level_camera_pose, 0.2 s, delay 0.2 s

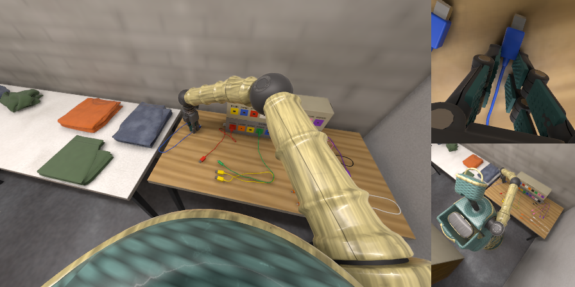R -134 681 714, 6 100 6, 73 0 -68, 17. Base. Camera 701, 0 76 65, 100 0 0
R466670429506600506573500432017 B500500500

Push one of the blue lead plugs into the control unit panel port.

R467658428506600507576499435000
